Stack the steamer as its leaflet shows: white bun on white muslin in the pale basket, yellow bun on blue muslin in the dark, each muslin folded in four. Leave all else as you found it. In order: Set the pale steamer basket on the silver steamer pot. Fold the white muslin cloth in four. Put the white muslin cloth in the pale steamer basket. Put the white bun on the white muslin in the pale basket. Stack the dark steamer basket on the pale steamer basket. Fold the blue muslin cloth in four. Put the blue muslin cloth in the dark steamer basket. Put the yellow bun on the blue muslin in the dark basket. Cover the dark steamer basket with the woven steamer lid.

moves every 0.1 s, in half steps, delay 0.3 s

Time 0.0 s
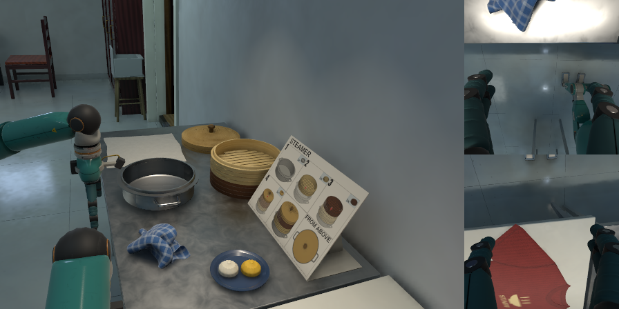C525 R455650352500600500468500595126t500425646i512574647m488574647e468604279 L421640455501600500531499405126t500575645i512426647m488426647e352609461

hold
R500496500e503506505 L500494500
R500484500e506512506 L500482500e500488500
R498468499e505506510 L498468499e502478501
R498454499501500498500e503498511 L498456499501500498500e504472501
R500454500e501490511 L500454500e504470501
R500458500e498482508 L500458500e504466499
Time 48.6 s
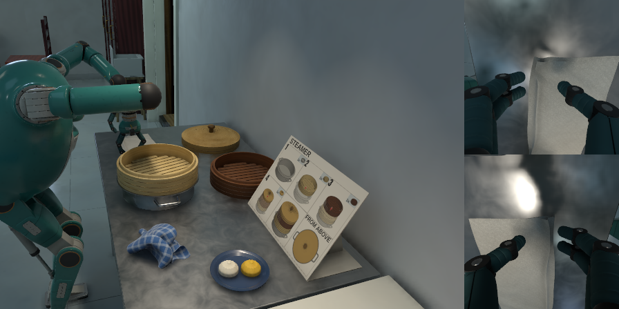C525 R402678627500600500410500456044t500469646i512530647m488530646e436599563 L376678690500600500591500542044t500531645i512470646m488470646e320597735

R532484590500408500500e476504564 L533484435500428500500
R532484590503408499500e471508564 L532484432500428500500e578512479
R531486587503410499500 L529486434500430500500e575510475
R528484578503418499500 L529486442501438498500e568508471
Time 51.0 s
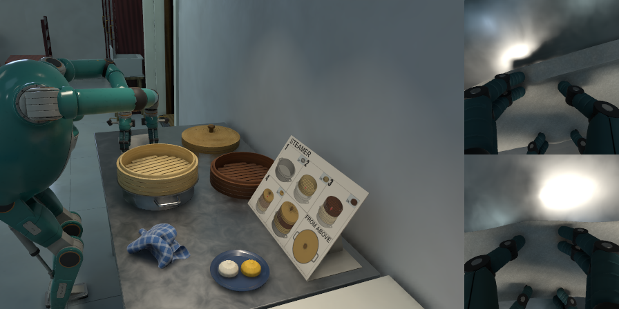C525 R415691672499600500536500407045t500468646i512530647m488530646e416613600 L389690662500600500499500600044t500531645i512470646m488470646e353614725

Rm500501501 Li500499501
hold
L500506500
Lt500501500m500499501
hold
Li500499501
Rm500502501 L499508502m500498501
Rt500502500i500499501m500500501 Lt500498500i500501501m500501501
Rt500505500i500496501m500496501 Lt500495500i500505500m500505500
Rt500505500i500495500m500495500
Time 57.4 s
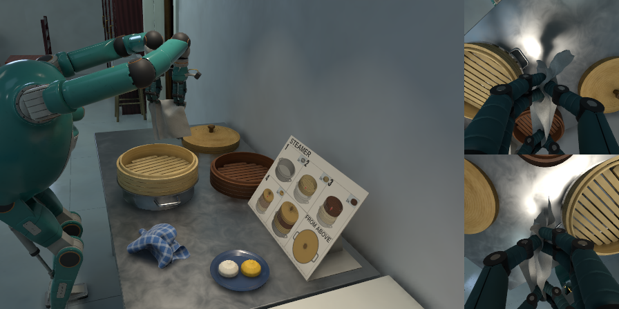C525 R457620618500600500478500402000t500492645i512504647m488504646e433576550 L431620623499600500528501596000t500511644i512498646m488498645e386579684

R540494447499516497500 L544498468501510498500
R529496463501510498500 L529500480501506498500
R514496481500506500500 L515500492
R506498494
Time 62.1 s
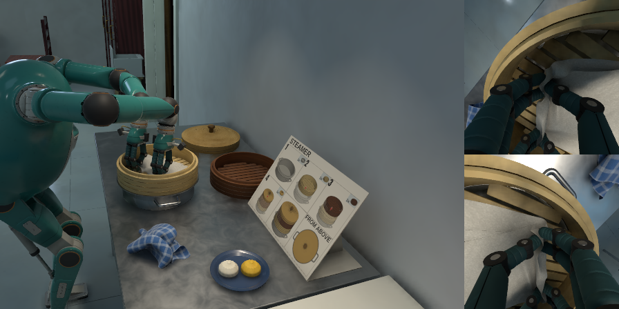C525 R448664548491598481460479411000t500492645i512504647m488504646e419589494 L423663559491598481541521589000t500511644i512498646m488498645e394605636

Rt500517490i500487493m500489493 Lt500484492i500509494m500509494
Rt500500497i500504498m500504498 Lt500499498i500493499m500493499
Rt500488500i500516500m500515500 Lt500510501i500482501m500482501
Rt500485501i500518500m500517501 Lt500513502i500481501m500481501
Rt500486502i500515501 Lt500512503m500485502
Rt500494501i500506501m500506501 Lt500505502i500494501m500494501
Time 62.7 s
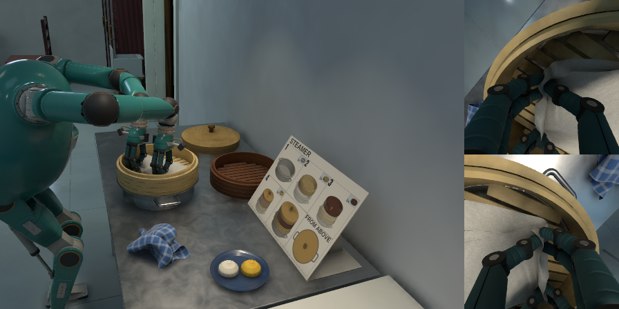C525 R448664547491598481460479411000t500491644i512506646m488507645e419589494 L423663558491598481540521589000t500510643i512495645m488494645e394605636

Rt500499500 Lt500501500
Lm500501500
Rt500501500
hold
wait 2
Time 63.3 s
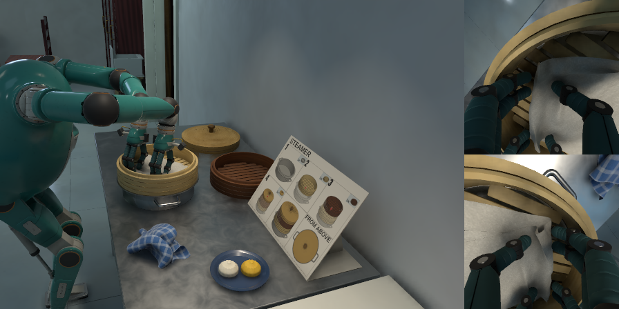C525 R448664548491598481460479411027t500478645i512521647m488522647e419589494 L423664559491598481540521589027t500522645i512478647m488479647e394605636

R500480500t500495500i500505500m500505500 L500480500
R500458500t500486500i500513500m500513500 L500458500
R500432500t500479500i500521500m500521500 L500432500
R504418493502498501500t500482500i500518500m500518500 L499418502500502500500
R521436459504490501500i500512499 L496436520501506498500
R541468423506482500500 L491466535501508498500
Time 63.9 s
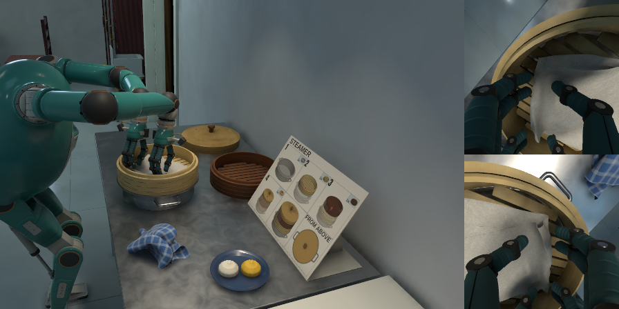C525 R448657548492598481460479411043t500469646i512529647m488529647e418587494 L423657559491598481540521589027t500522645i512478647m488479647e394603637

R552490401508480501500 L489486543501510498500
R556496394509478499500 L487494546503510499500
R557500392509478499500 L487498548503508499500
R557500392509478499500 L486496552503508499500
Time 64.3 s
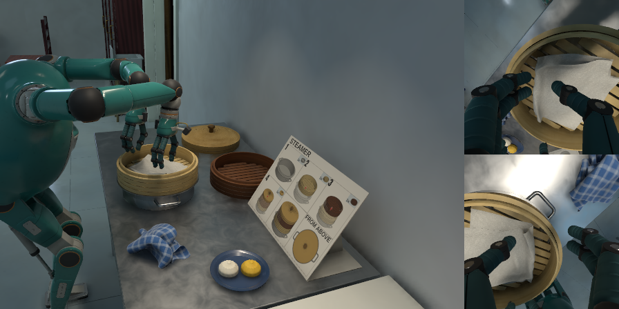C525 R454646536493599485468483407071t500455645i512544646m488543647e412584489 L422646564492598482544520587027t500522645i512478647m488479647e394595641

R554504402507480498500 L482492570503512499500
R546510414505482497500 L478486590503516497500
R534516439503486497500 L473480605503518497500
R520518462503490497500 L471476611503518497500
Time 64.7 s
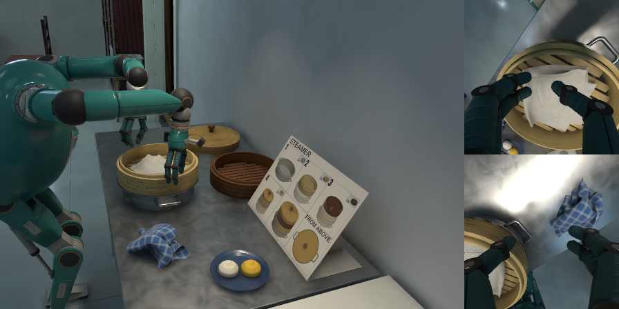C525 R467646513495600491484491402072t500455645i512544646m488544647e405584482 L418644576493598484551517584027t500522645i512478647m488479647e395595653

R514520475503494499500 L470476614505518497500e474498601
R512520476501494498500e503500503 L470476614505520497500
R514520477501494498500 L470476614505520497500
R514516477503494499500 L470472614505520497500
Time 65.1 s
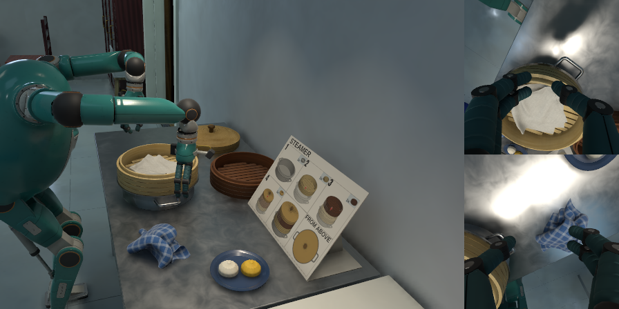C525 R474649501497600495493494400072t500455645i512544646m488544647e404585482 L413640599495599487562514577027t500522645i512478647m488479647e393593674

R510522476502494501500 L470476614505520497500
R512522475503494499500 L471476612505520497500
R514520475503494499500 L471476612505520497500
R514520477501494498500 L471476612505520497500
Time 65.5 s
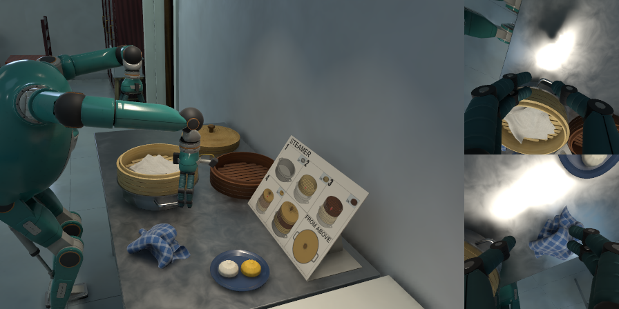C525 R477654496498600496498496400072t500455645i512544646m488544647e405586482 L406635624496599490574509567027t500522645i512478647m488479647e383592696

R512520476501494498500 L470476614506520500500
R512520476503494499500 L470474614507520498500e409480562
R514520475503494499500 L471474612505520497500e398470556
R512518476501494498500 L471476611505518497500e403476543
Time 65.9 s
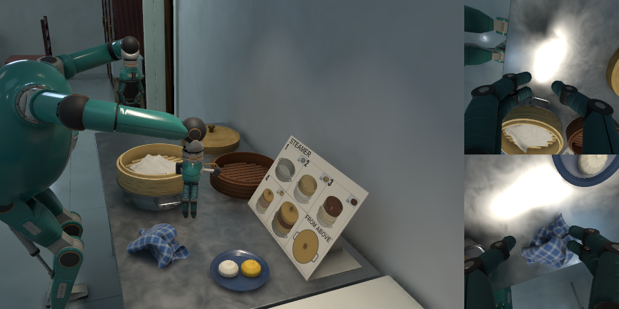C525 R480659490499600497502497400072t500455645i512544646m488544647e407588483 L399629650498600494583505555027t500522645i512478647m488479647e367591714

R510518480501496498500 L475480599504516499500
R510514482503496499500 L480480584504514499500
R507514485 L485488562504512499500
R505506491 L489490541504508499500
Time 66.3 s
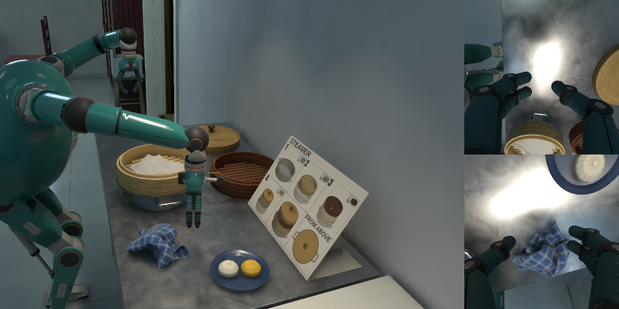C525 R483663485500600499507499400072t500455645i512544646m488544647e409590484 L393624674499600498590501543027t500522645i512478647m488479647e346586727

R503502497 L493496521
hold
R501500498500498500500 L502500501500500500500
hold
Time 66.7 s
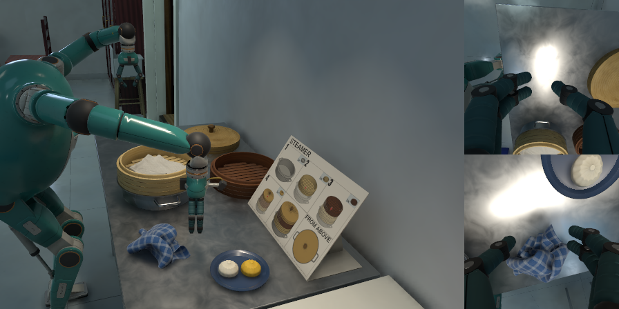C525 R484665483500600500508500400072t500455645i512544646m488544647e411592485 L389621687500600500593500536027t500522645i512478647m488479647e334585731

R500500500
hold
B502496500
B505489500
B509482499
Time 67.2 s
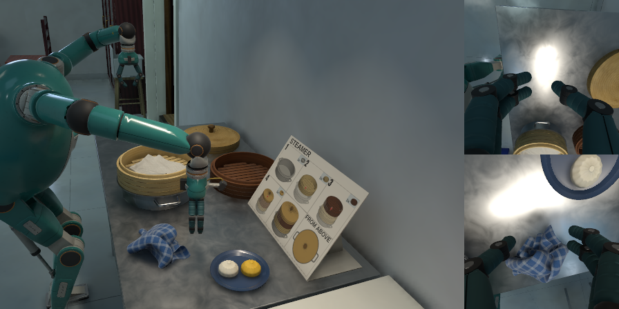C525 R484665483500600500509500400072t500455645i512544646m488544647e411592485 L390621687500600500593500536027t500522645i512478647m488479647e333585731

L504500495 B512476499
B514472500
B515469500
B516468499
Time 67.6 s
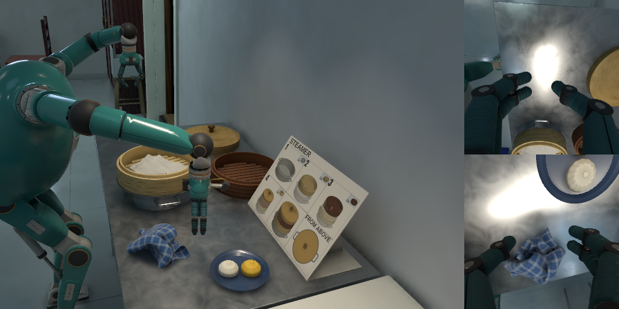C525 R487665480500600500509500400072t500455645i512544646m488544647e414592482 L393621684500600500593500536027t500522645i512478647m488479647e337585728

B516468499
B515470500
B512475500
B509481499
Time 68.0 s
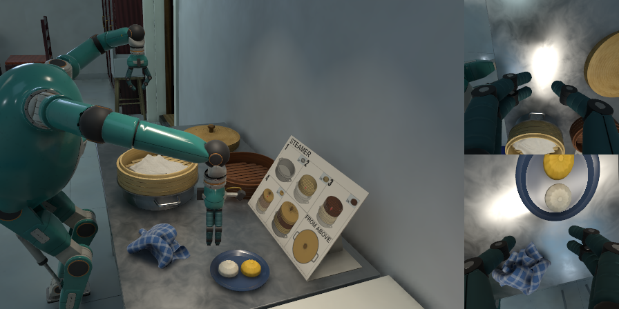C525 R498665469500600500508500400072t500455645i512544646m488544647e425592472 L404621673500600500593500536027t500522645i512478647m488479647e348585717

B506487499
hold
hold
hold
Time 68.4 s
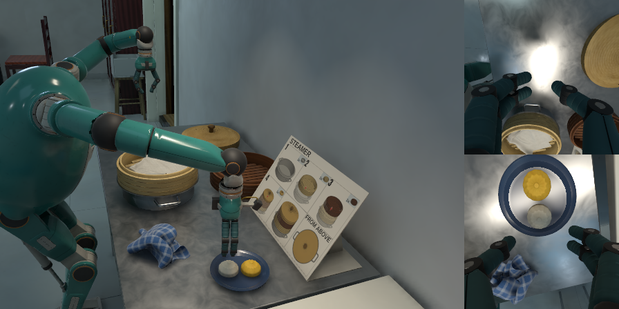C525 R508665460499600500508500400072t500455645i512544646m488544647e434592463 L414621664500600500594500535027t500522645i512478647m488479647e358585709

hold
hold
hold
hold
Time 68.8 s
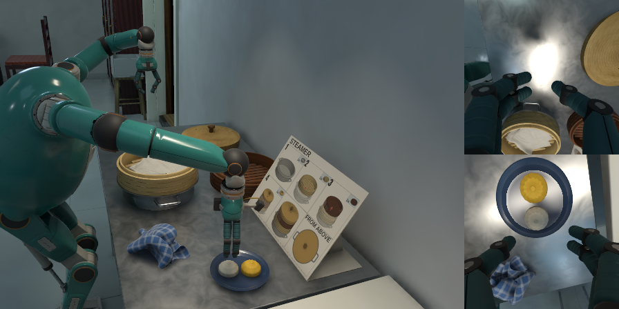C525 R508665459500600500508500400072t500455645i512544646m488544647e435592462 L415621664500600500594500535027t500522645i512478647m488479647e359585708

hold
L504504480t500507501i500493500m500493500
L512506456t500515501i500485500m500485500
L520510431t500523500i500478500m500477500
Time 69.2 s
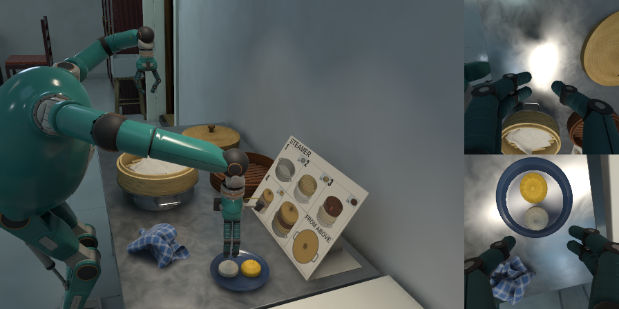C525 R508665459500600500508500400072t500455645i512544646m488544647e435592462 L415621664500600500594500535027t500522645i512478647m488479647e359585708

L525514414t500526500i500474500m500474500
L527516400t500523499i500477499m500477499
L528516391i500485499m500485499
L529516389e593498439
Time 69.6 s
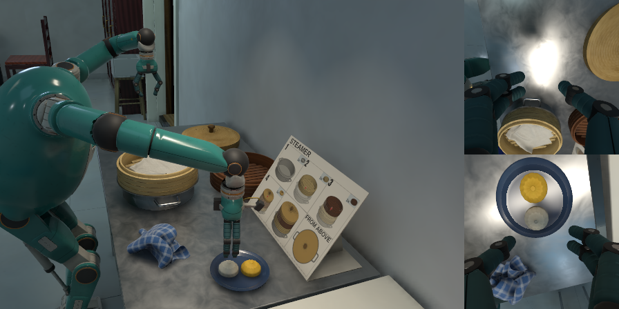C525 R508665459500600500508500400072t500455645i512544646m488544647e435592462 L417622655500600500594500535053t500536646i512466647m488466647e367586705

L531516388m500497500e586494433
L531516388
L529518389
L529516389
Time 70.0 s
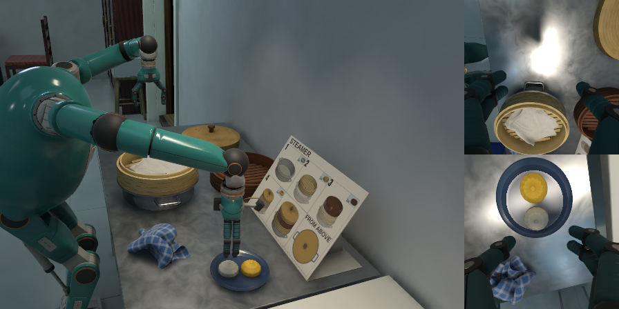C525 R508665459500600500508500400072t500455645i512544646m488544647e435592462 L423626634500600501594500535096t500557645i512444647m488444647e388587694

L530516392
L527516400
L523514413
L516510436
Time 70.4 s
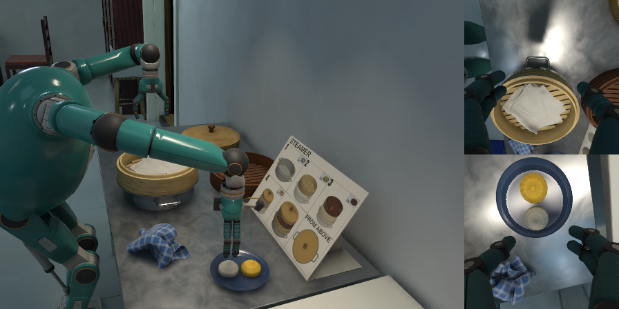C525 R508665459500600500508500400072t500455645i512544646m488544647e435592462 L430630607499600501593500536099t500559645i512443647m488443647e406586675

L511506457
L507504479
L502502494
hold
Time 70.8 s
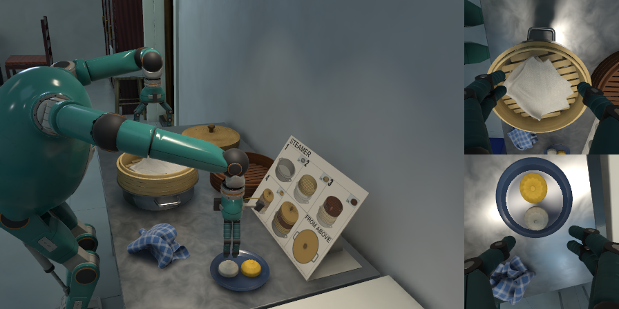C525 R508665459500600500508500400072t500455645i512544646m488544647e435592462 L435633588499600501593500536099t500559645i512443647m488443647e414587658

hold
L509504497498516499500t500489500i500509500m500509500
L521510492498534499500t500486500i500512500m500512500
L531518487500552500500i500512500m500512500
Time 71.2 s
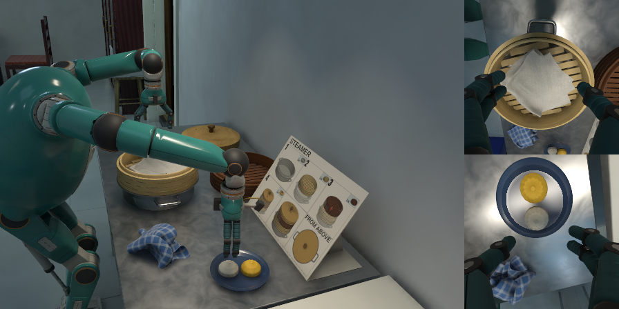C525 R508665459500600500508500400072t500455645i512544646m488544647e435592462 L436633585500600501593500535099t500559645i512443647m488443647e415587655

L541524484501566498500i500512500m500512500
L545526483501574498500t500497500i500512500m500512500
L547526483500576500500t500497500i500512500m500512500
L547526483500576500500t500494500i500512500m500512500
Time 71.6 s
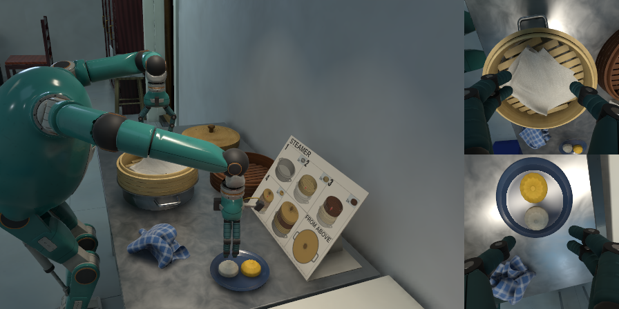C525 R508665459500600500508500400072t500455645i512544646m488544647e435592462 L440636583500600500599500512076t500547645i512453646m488453647e416589653

L548528482500578500500t500490500i500505500m500505500
L548532482501578498500t500488500i500505500m500505500
L547542483499574497500t500499500i500501500m500501500
L540560492499554497500t500494499i500508499m500508499
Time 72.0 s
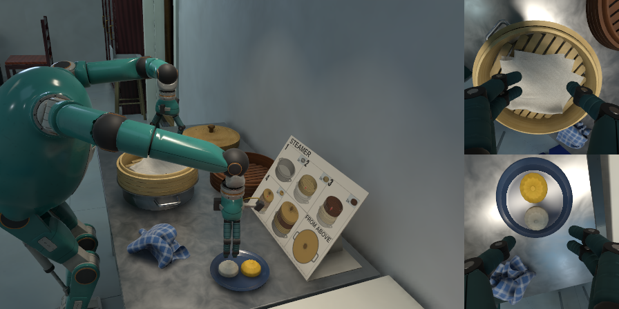C525 R508665459500600500508500400072t500455645i512544646m488544647e435592462 L451641579499600500590501457059t500543645i512467647m488467647e419594646

L532576498501532498500t500497500i500502500m500502500
L520574502500516500500t500495500
L511564504t500497500i500501500m500502500
L506546502t500489497i500509498m500509498
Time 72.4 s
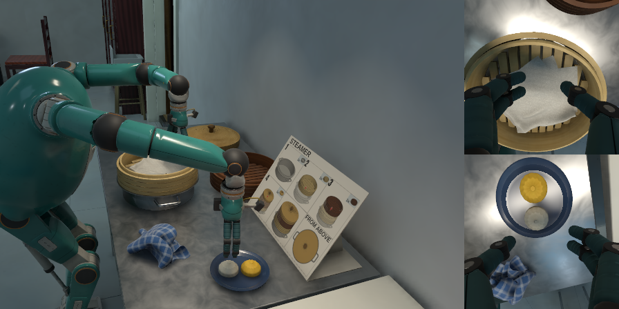C525 R508665459500600500508500400072t500455645i512544646m488544647e435592462 L461651576500600500557500418046t500535645i512471646m488471647e420599639

L502530501t500499500i500499500m500499500
L500516500t500501501
Lm500494502
Lm500493503
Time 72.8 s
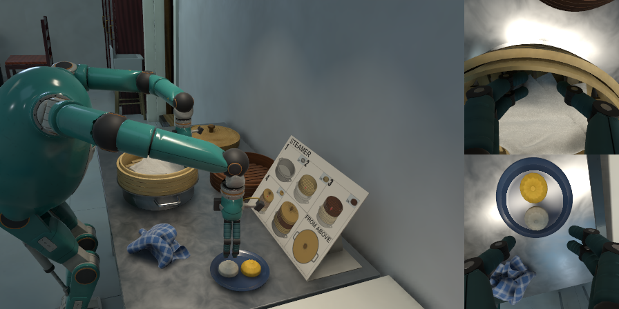C525 R508665459500600500508500400072t500455645i512544646m488544647e435592462 L464665576499600500551500414035t500528644i512475646m488475646e421607637

Lt500502501i500497501m500493503
Lt500498501i500502501m500499503
Lt500496501i500504501m500501502
Lm500502501
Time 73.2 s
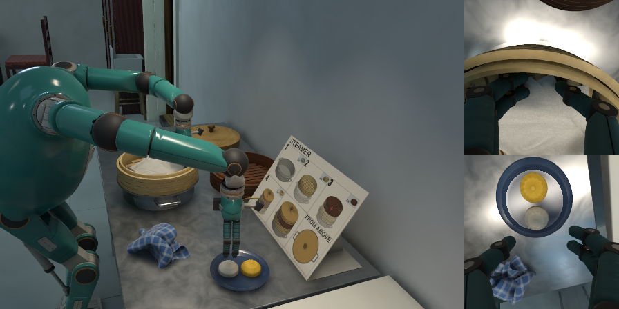C525 R508665459500600500508500400072t500455645i512544646m488544647e435592462 L464666576500600500551500414035t500527645i512474646m488476645e421607637

Lt500494500i500506500m500503501
Lt500494499i500506499
Lt500493499i500506499m500503501
Lt500494500i500506500m500499501
Lt500495500m500498501
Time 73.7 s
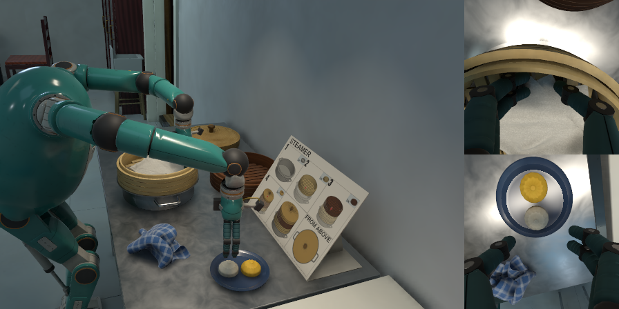C525 R508665459500600500508500400072t500455645i512544646m488544647e435592462 L464665576500600500551500414031t500525646i512477647m488477646e421607637

Lt500495500i500504500
Lt500495500i500505500m500498501
Lt500494500i500505500m500498501
Lt500494500i500505500
